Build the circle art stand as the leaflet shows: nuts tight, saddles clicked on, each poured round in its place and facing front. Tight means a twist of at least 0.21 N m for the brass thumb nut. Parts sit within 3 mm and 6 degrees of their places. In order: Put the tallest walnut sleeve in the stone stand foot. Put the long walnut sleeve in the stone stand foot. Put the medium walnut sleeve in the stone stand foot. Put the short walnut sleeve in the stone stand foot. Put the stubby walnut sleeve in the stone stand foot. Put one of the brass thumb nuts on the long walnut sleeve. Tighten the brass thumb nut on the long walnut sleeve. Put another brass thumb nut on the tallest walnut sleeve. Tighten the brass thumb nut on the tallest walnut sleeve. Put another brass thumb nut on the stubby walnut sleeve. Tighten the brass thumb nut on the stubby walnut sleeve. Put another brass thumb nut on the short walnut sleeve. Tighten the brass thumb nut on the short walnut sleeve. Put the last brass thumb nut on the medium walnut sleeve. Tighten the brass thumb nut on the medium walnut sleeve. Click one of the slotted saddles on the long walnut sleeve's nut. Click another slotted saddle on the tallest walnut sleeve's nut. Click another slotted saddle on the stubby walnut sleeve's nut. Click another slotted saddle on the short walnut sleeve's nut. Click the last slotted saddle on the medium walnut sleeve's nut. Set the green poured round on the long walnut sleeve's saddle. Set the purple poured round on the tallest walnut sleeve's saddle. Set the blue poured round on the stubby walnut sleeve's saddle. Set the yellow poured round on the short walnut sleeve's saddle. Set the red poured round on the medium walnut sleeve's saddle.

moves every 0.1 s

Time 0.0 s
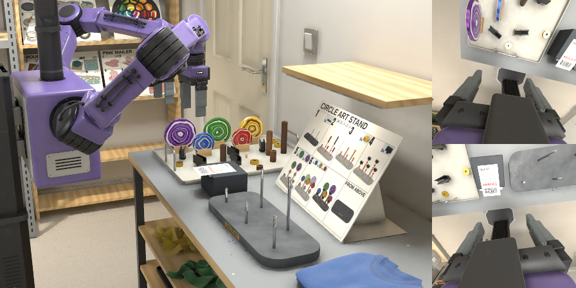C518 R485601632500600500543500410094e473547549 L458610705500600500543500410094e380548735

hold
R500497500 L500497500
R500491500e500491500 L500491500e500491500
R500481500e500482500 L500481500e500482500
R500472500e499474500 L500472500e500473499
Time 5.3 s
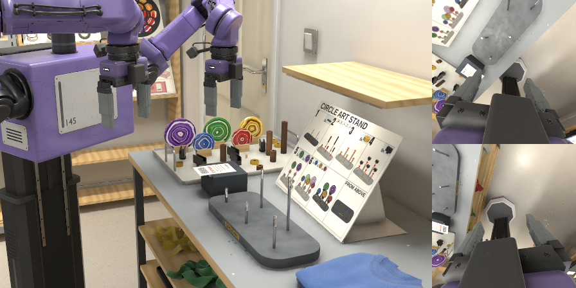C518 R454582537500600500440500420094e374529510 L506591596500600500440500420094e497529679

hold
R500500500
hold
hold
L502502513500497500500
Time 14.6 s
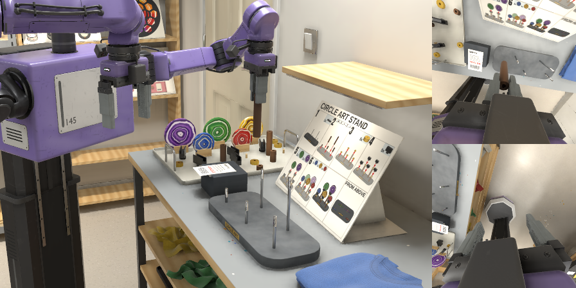C518 R454582537500600500440500420094e375529510 L530591622499600501537501407021e510569692

L527494418e517468427
L527494419499500499500e509466425
L527494420
L526494422
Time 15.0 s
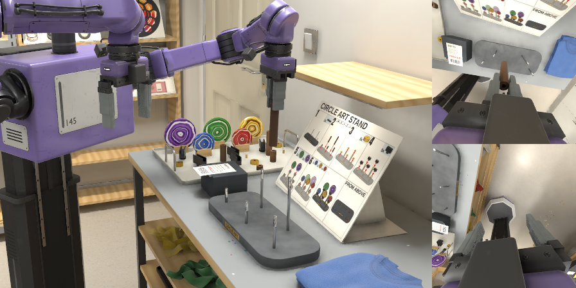C518 R454582537500600500440500420094e375529510 L538589595499600501537502407021e514558667

L522495433
L517497448
L510498469
L505499485
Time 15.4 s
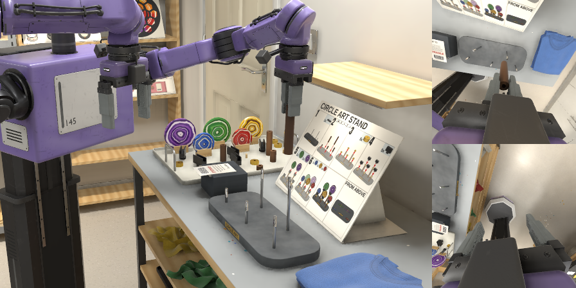C518 R454582537500600500440500420094e375529510 L546587573499600501537501407021e511555646

L502500496
hold
hold
hold
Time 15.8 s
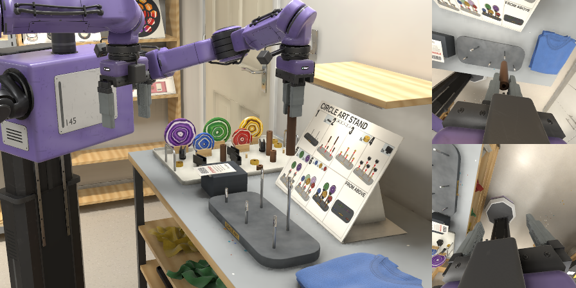C518 R454582538500600500440500420094e375529510 L546587572500600500537500407021e511555644

hold
L500510499e502508502
L500521499e505514503
L501532499e507519503
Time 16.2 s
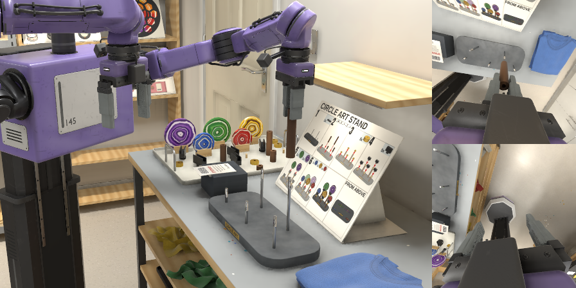C518 R454582537500600500440500420094e375529510 L546589572500600500537500407021e512557645

L501534499e506518505
L501530499e505516504
L500522500
L499515500
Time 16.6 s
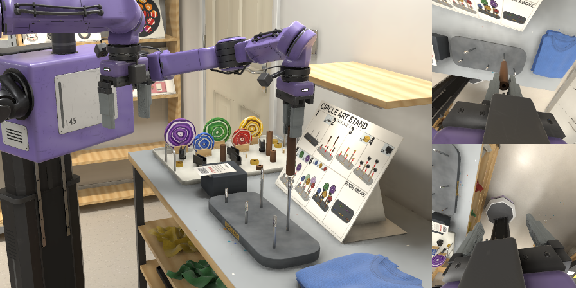C518 R454582537500600500440500420094e375529510 L547600571500600500537500407021e513563646

L499511500
hold
hold
hold
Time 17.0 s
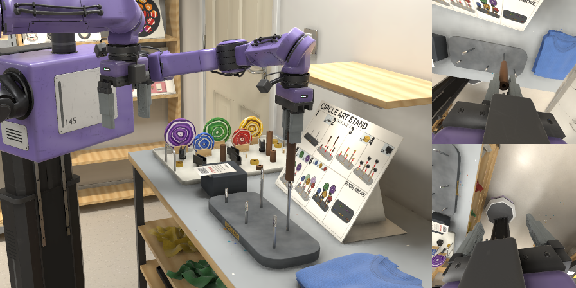C518 R454582537500600500440500420094e375529510 L546603571500600500537500407021e514564647

L500500500
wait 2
L500512500
L500525500
L500539500e504521504
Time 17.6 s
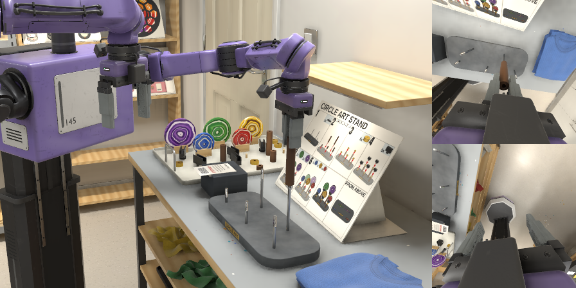C518 R454582537500600500440500420094e375529510 L546608571500600500537500407021e514565647

L500547500e504524504
L500550500e503525505
L500551500e503525503
L500549500e501525503
